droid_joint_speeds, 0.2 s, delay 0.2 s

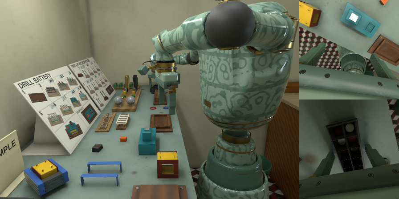R joints -27 56 48 75 96 -109 117, 203 -712 822, -1 0 -100, -86 51 1, 75. L joints 104 38 -100 126 120 -98 117, 378 130 961, 0 0 -100, 0 -100 0, 110. Torso joints 309. Base. Camera 584 813 1198, -20 -94 -29, -97 22 -3

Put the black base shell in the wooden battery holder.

[-0.01, -0.01, 0.01, 0.03, 0.01, -0.01, 0.02, 0.83, 0.00, 0.00, 0.00, 0.00, 0.00, 0.00, 0.00, 0.00, 0.000, 0.000, 0.000, 0.00]
